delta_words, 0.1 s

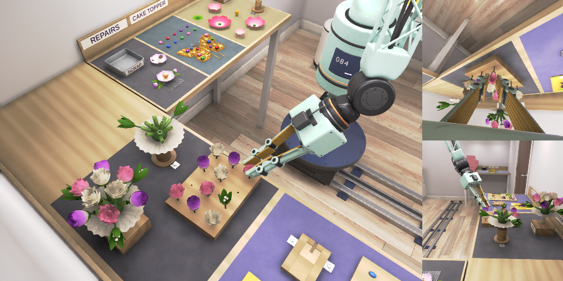R 112 691 479, -70 70 -10, 14 0 -99, 22. Camera 778, -1 77 64, 100 1 0

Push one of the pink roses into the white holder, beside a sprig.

R up 6 tipaway 0 close 5
